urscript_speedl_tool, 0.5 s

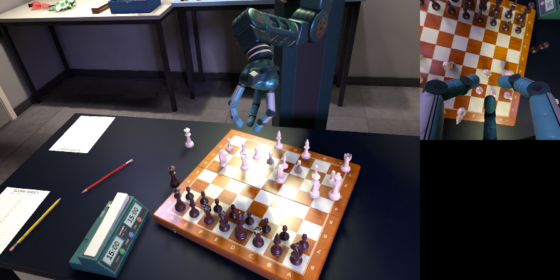R 54 469 675, -28 90 -34, -67 7 74, 32, tips 0 -27 152, 20 11 152, -20 12 152. Camera 631, -6 60 79, 100 10 0

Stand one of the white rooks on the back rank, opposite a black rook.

speedl(in_tool([-0.005, 0.001, 0.009, 0.00, 0.00, 0.00]), a=5)
rq_move(193)
set_thumb([0.000, 0.002, 0.000])
set_index([0.003, 0.001, -0.001])
set_middle([-0.003, 0.001, -0.001])
